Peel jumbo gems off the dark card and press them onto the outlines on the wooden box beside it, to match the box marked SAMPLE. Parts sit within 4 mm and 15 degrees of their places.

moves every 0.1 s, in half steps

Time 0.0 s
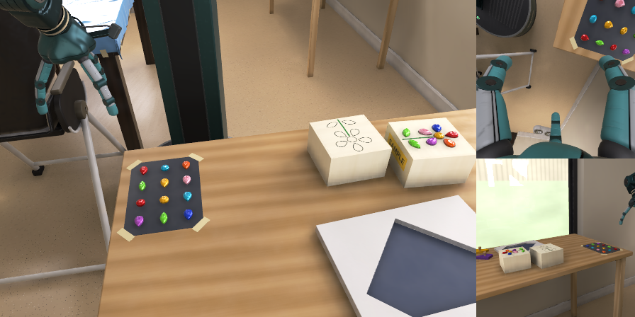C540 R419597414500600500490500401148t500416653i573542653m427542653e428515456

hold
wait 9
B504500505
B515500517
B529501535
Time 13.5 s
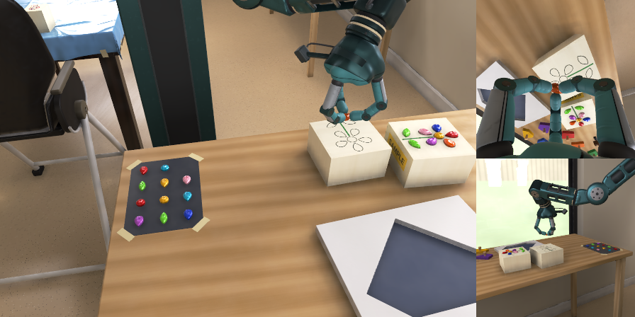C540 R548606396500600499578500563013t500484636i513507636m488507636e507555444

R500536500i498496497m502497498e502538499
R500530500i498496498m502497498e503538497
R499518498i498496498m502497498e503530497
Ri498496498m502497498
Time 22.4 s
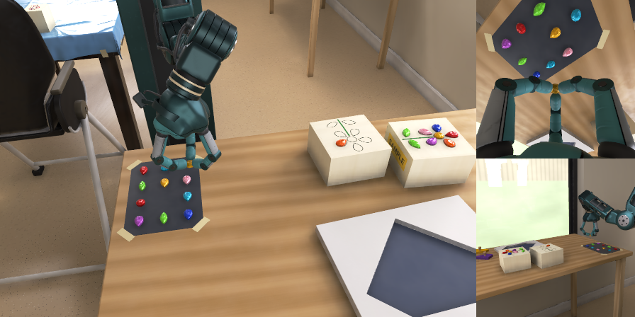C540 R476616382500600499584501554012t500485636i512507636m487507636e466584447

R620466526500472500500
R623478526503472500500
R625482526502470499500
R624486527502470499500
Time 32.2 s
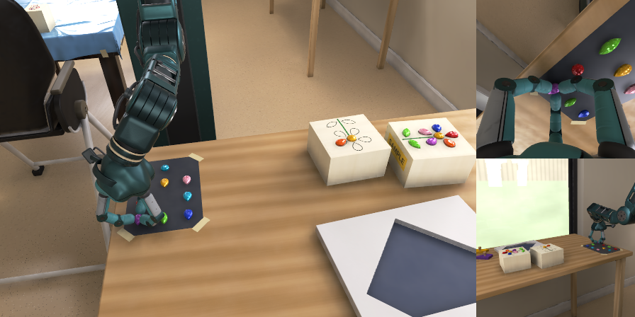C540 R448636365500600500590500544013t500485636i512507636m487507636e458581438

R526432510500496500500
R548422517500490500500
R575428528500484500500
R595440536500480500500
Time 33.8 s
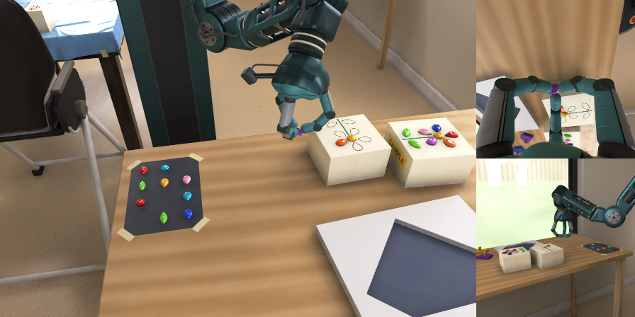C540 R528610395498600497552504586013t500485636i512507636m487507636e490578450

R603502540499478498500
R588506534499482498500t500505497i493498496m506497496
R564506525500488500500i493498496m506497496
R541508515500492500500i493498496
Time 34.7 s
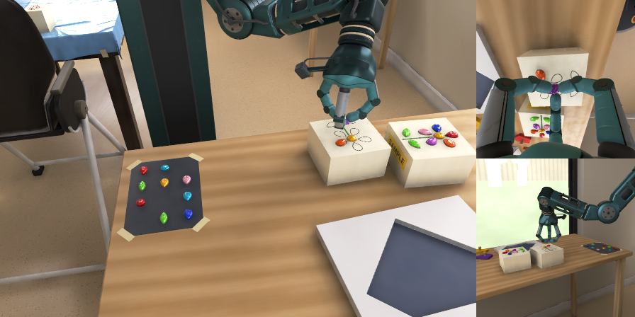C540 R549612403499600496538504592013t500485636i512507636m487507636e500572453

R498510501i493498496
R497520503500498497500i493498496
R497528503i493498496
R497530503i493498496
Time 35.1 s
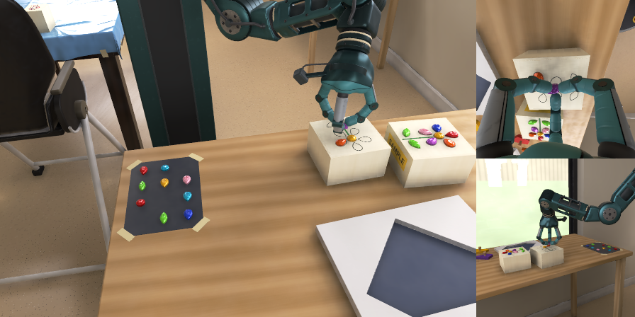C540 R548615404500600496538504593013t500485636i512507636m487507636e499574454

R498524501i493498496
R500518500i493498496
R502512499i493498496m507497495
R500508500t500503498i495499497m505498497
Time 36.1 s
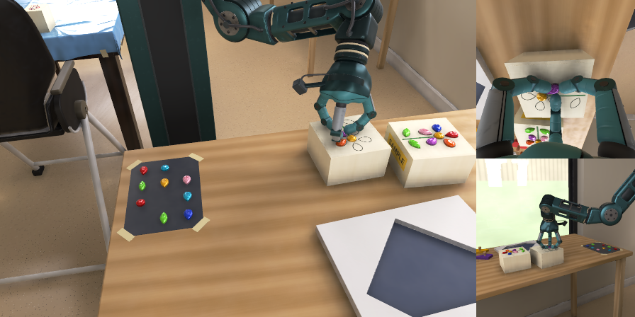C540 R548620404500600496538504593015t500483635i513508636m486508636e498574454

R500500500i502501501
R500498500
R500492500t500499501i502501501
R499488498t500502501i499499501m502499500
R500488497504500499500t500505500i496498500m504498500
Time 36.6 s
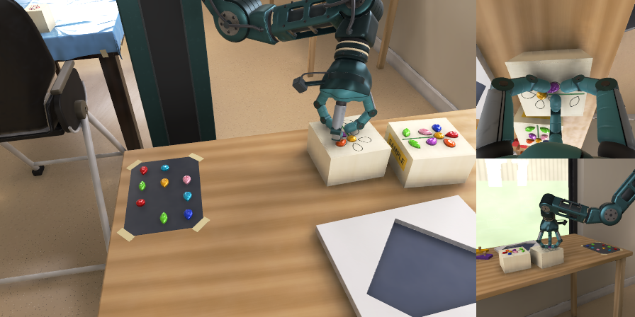C540 R548619404500600496538504593018t500482636i515509637m485509636e498574454

R502490496509500498500t500505500
R502496496507500499500t500505500i495497500m504498500
R500500497t500504500m504498500
R500506500t500500499i498499499m502499499
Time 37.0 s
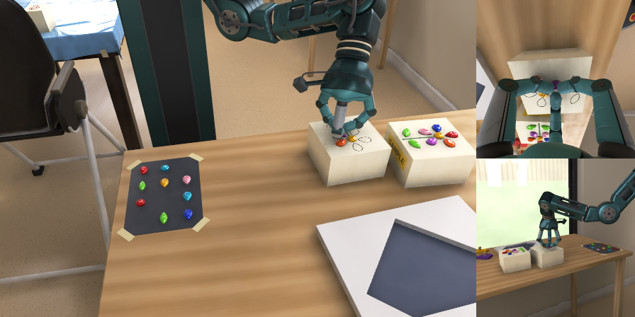C540 R549618403501600500538500593008t500487636i510506637m489506636e499573452

R500508500t500503498i496497497m504497497
R498512501t500501500i499499499m501500500
R498514501t500503499i497498498m503498498
R500514503t500503499i495497498m504497498
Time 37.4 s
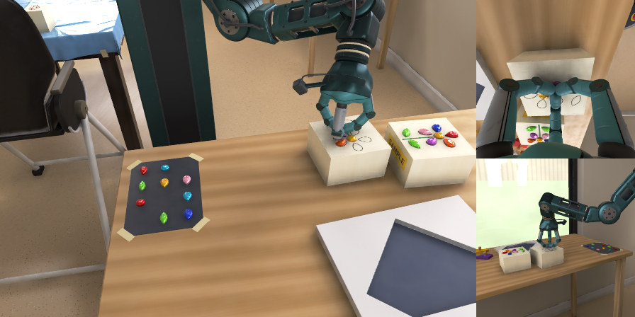C540 R549619403501600499538500593002t500490635i507504635m492505635e499573453

hold
Ri496498498m504498498
hold
R501510502
R501502502
R497492503
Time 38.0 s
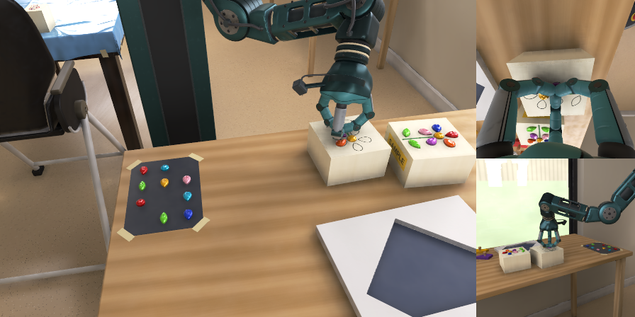C540 R548619403501600499538500593000t500491634i506504634m493504634e499573453

R480484501501502502500t500499500i500500499m500500499
R456480500500504500500t500493501i507504501m494504501
R423482498500508500500t500489502i511506502m490506501
R395488496500510500500t500490502i510506503m490506502
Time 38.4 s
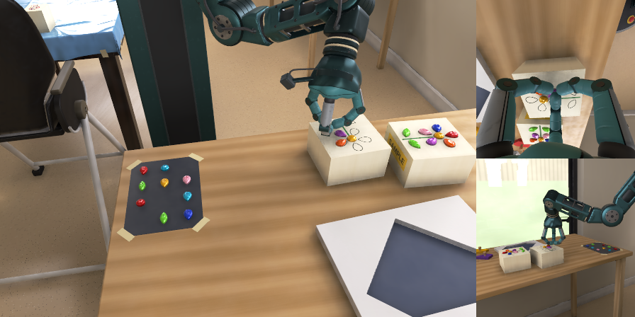C540 R540615403501600500540500592011t500485635i511506635m489507635e493577454

R380494496500512500500i507504502
R372498496501512502500
R370500496501512502500
R370502496501512502500
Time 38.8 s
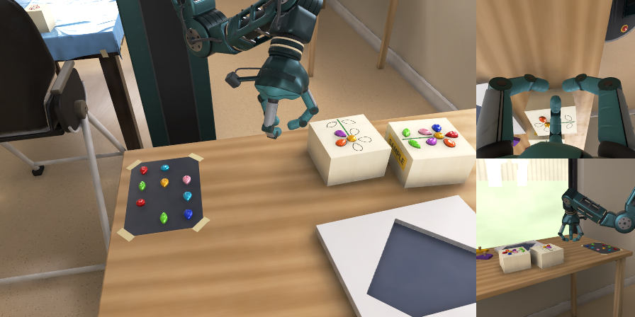C540 R515615402501600500548499588025t500479637i518510637m482510636e478585458

R370504496501514502500
R370506496501514502500
R370508496498512501500
R371510498498512501500
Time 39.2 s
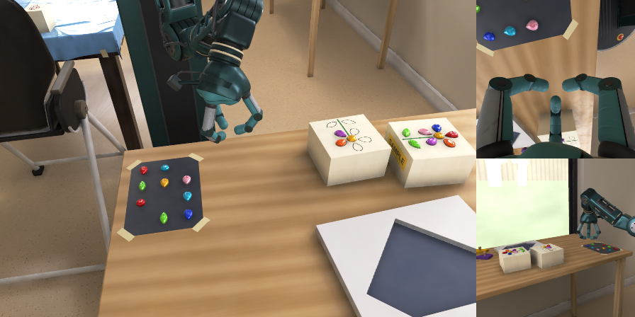C540 R488616402501600500556499583025t500479637i518510637m482510636e464589464

R372514496500512503500
R372518496501512502500
R372524496501512502500
R375530497498512501500
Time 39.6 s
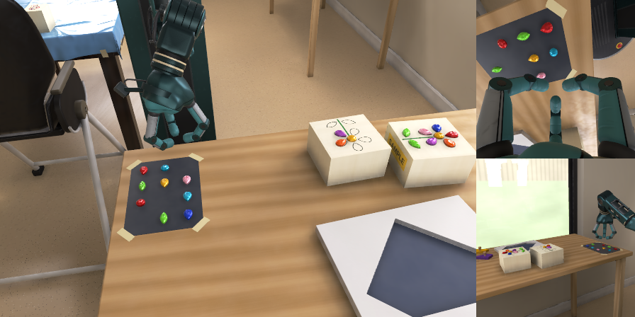C540 R461619401502600501563498578025t500479637i518510637m482510636e456591471

R394542497498512501500
R415550498500510503500
R446550498
R475540498
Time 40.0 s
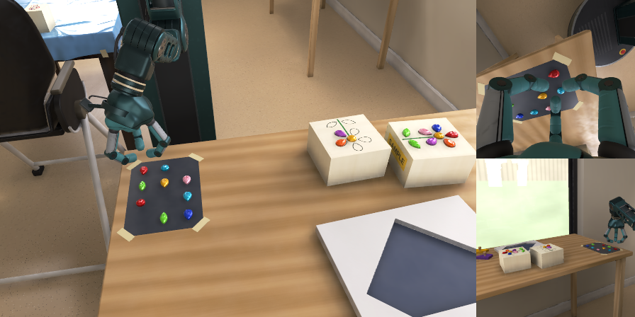C540 R443628401501600501568499574025t500479637i518510637m482510636e453591476

R494524499498500501500
hold
hold
hold
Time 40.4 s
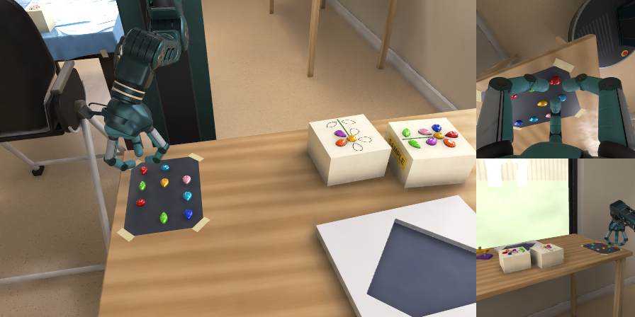C540 R442631401501600500568499574025t500479637i518510637m482510636e453591477

R500508500
R500518500
R501526502498498501500
R500526500
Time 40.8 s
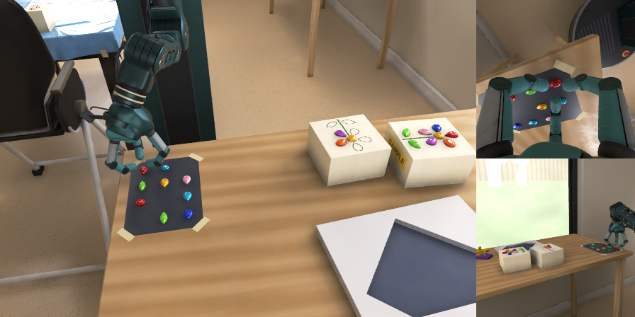C540 R442634401500600500567500574025t500479637i518510637m482510636e453591478

R501524502
R500518500t500504500i497498500m502499500
R500512500t500506500i495497500m504498500
R499506498
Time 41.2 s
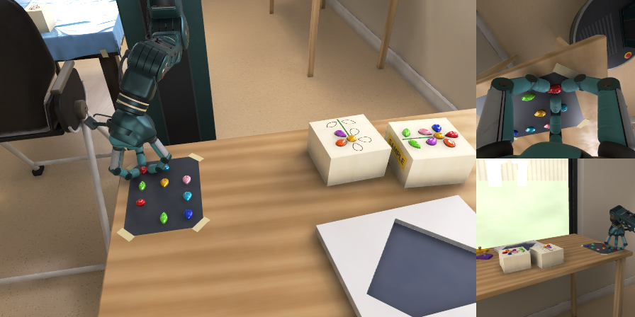C540 R442638401500600499567500574020t500482637i516509637m483510636e453591479

R500504500t500505500i495497500m504498500
Rt500504500i496497500m504498500
Rt500501500i501500500m504498500
Rt500500499i499499499m501499499
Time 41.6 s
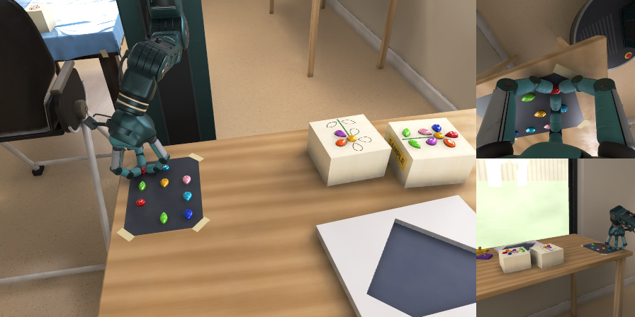C540 R442638401500600499567501574013t500486637i513508637m487508637e453591480

Rt500502498i496498497m503498497
Rt500503498i494497497m504498497
R500502500
R500500500
R500498500i495497497
R500494500
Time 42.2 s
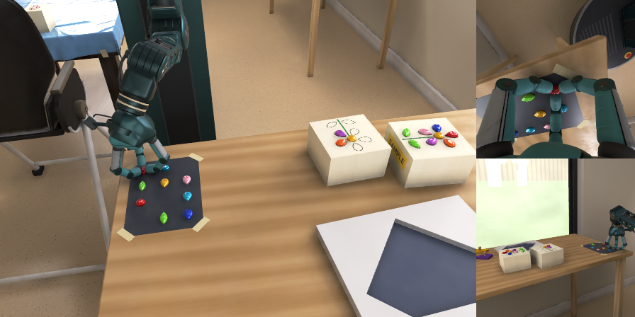C540 R442638401500600499567500574013t500485637i513507636m487508636e453591480

R500488500
R502470499t500504497i494496496m505497496
R503448497500502500500t500503498i496497498m504498498
R512422493498508501500
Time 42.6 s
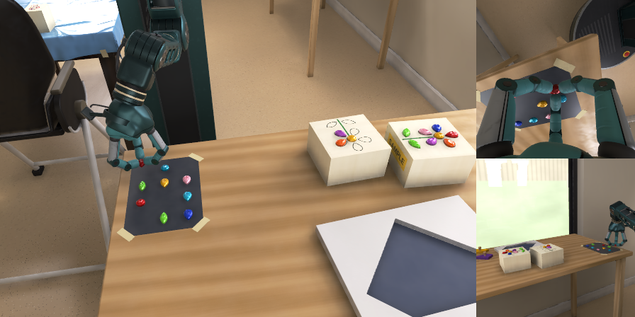C540 R443630401500600499568501573013t500485637i513507637m487508636e453591478

R524404488496518501500i496497497
R544398474490530500500i495497496m504497497
R558402460484540500500t500504497i495496496
R569412445478546502500i494496496m506497496
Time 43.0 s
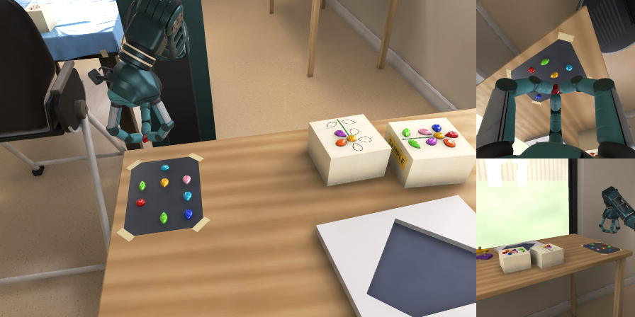C540 R452610394498599490583507556013t500486636i513507637m487508636e456590466

R573424434473548502500
R575434425469544500500
R575442418466540497500i495497496m505497496
R576450416465536492500t500503498i496497497m504498497
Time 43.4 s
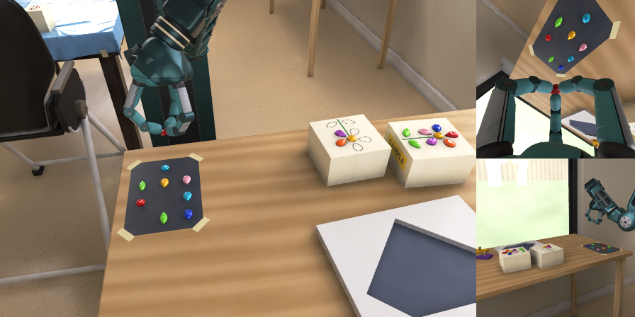C540 R467597378492595469595516525013t500486636i513507637m487508636e466585450

R580456415464534488500i496497497
R586466419465528480500i496497497
R592474424466526471500i496497497
R599484431470524460500
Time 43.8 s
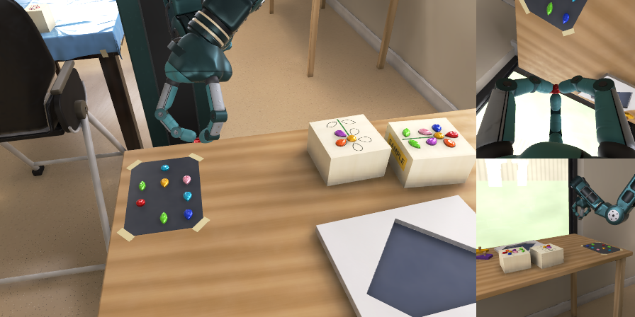C540 R486590361498586449600504502013t500486636i513507637m487508636e476578440

R604490440473522452500i495496496m504497497
R605496452478522443500t500504497i495496495m505497496
R609500462483524436500i494496495m505496496
R609502475492530431500m505496496
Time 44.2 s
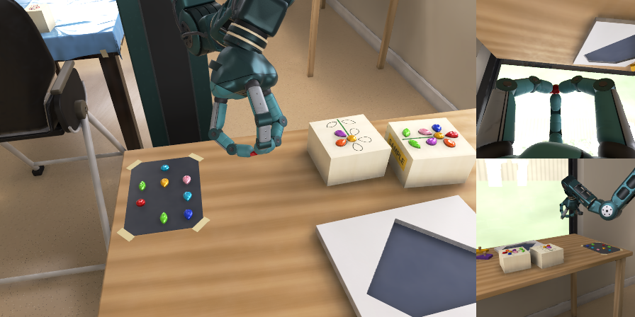C540 R508589351520574436592464487013t500486636i513507636m487508636e482573435

R609502488501534426500i494496496
R605504499510538424500i494496496
R600504508518540425500
R593506522529544429500
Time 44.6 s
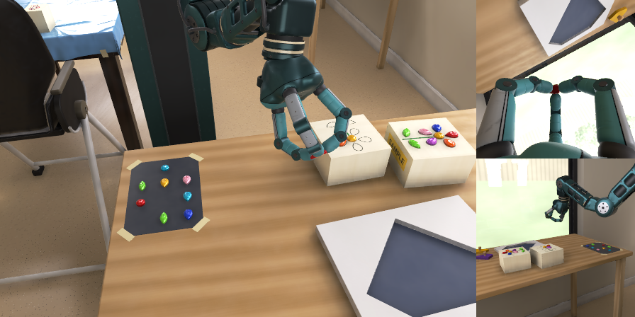C540 R530589351537564433556427460013t500486636i513507636m487508636e485570432

R586508532540548433500
R578512544550552441500
R572512552558554447500
R562516563565554459500
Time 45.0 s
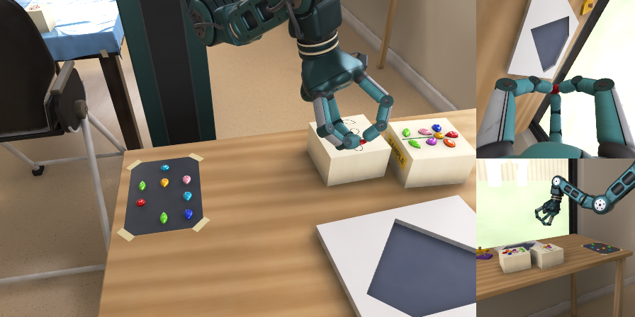C540 R546592361539572442504436423013t500486636i513507636m487508636e488566430

R552518569571554473500
R541524575574554489500
R532526577574556501500
R524532576568560516500
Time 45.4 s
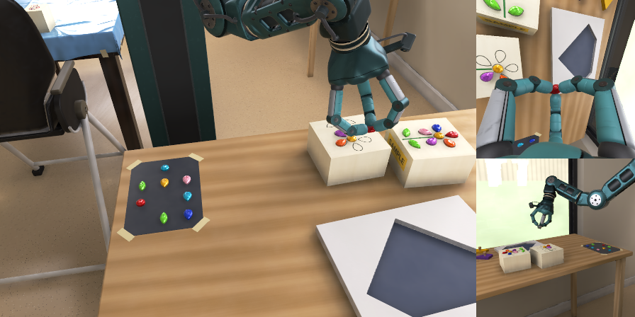C540 R554597377525592471467480408013t500486636i513507636m487508636e493561427

R517538574563560529500
R514548567550554532500
R511554554537544529500i495495496m505496497
R504552536522528521500i495495496m505496497
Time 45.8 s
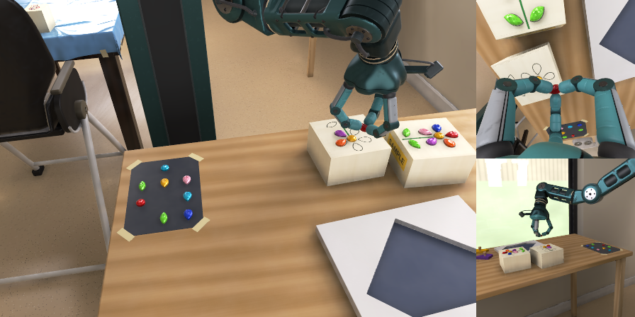C540 R556608390499600498438498422013t500486636i513507636m487508636e500554426

R498538520512510511500i495495496m505496497
R494522508i496496497m504496497
R497506500500500500500t500503498i496496497m503497498
R499500498i496496497m503497498
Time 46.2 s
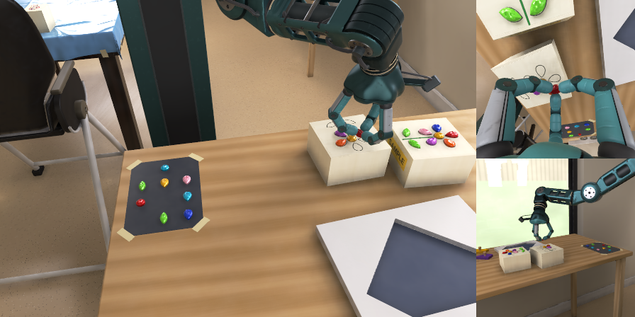C540 R555611392496600501436498423013t500486636i513507636m487508636e502552426

Ri496496497m503497498
R498502501i496496497m503497497
R498512501i497496497m503497497
R500522500i497496497m503497497
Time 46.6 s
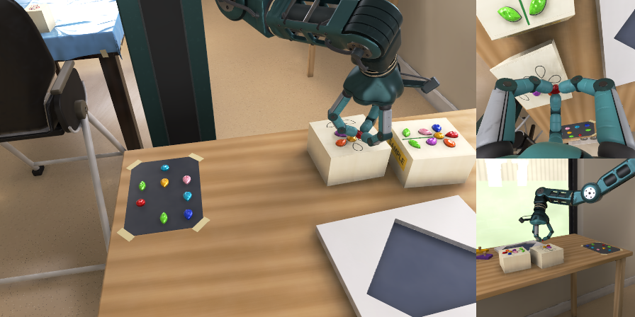C540 R555612392496600501436498423013t500486636i513507636m487508636e502553426

R500528500501498502500i497496497m503497498
R500528500i497496497m503497498
R500524500i497496497m503497498
R500520500i497496497m503497498
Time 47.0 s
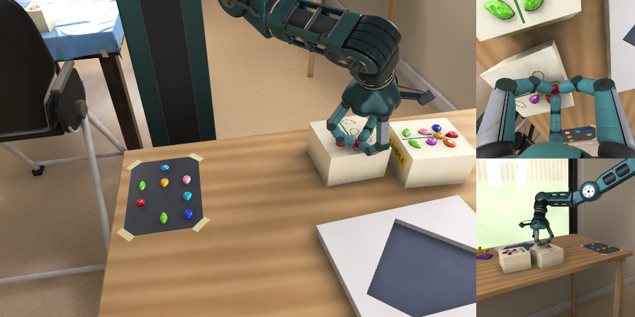C540 R555618392495600502437498423013t500486636i513507636m487508636e502551425

R500514500i497496497m503497498
R500510500t500502498i497497498m502498498
Rt500501499i499499499m501499499
Rt500499500i501500500m499500500
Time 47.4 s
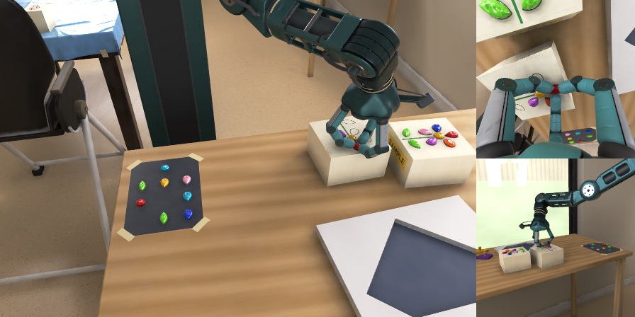C540 R555620392495600502437498423013t500485636i512507636m486508636e503550425

Rt500498500i502501500
Rt500497500m498501500
Ri503501501
Rt500498501m498501501
R500500500m498501501
R500498500i502501501m498501501
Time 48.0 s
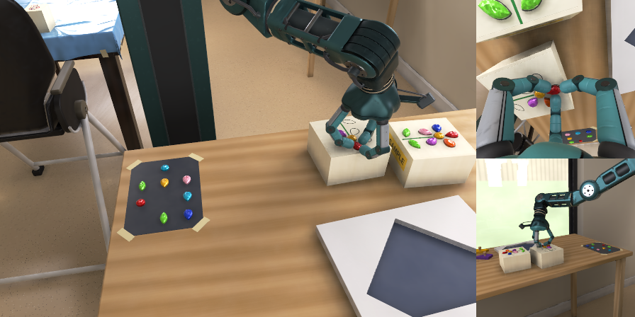C540 R555620392495600502437498423017t500483636i514508636m485509636e503550425

R500492500t500499501i502501501
R500488500500500497500t500502501i499499501m502499501
R498488501498500494500t500505500i496498500m504498500
R495494504496500493500
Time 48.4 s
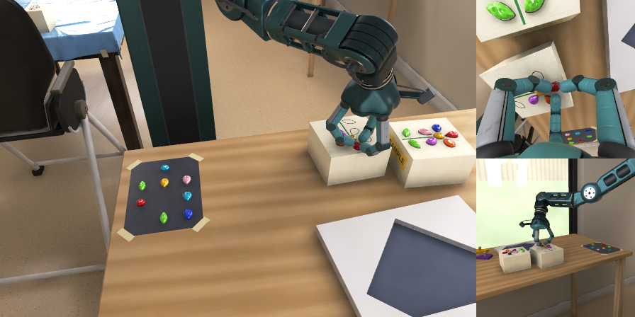C540 R555618392498600501437499423014t500485637i513508637m486508637e501553426

R497498503498500494500t500505500i495497500m505497500
R498500501t500504500i496498500m504497500
R500504500t500500499i499499499m501499499
R500508500t500503498i496498497m504498497
